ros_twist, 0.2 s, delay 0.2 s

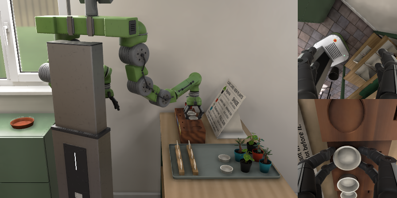R 532 -370 79, 0 0 -100, -42 91 0, 46, tips 19 -32 146, 18 30 146, -18 30 146, -18 -32 146. L 340 150 117, 0 0 -100, 87 -49 0, 126, tips 18 74 147, 18 -74 147, -18 -74 147, -18 74 147. Base. Camera -1218 -906 797, 86 41 -31, 43 -90 -1

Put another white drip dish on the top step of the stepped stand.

right_twist: {linear: {x: -0.102, y: -0.073, z: 0.103}, angular: {x: -0.02, y: -0.03, z: -0.47}}
right_gripper: {position: 0.061}
right_thumb: {thumb_x: -0.002, thumb_y: 0.006, thumb_z: 0.000}
right_index: {index_x: 0.000, index_y: -0.006, index_z: 0.001}
right_middle: {middle_x: 0.000, middle_y: -0.006, middle_z: 0.001}
right_ring: {ring_x: 0.000, ring_y: 0.007, ring_z: 0.001}
left_twist: {linear: {x: 0.000, y: 0.000, z: 0.000}, angular: {x: 0.00, y: 0.00, z: 0.00}}
left_gripper: {position: 0.126}
left_thumb: {thumb_x: 0.000, thumb_y: 0.000, thumb_z: 0.000}
left_index: {index_x: 0.000, index_y: 0.000, index_z: 0.000}
left_middle: {middle_x: 0.000, middle_y: 0.000, middle_z: 0.000}
left_ring: {ring_x: 0.000, ring_y: 0.000, ring_z: 0.000}
cmd_vel: {linear: {x: 0.000, y: 0.000}, angular: {z: 0.00}}
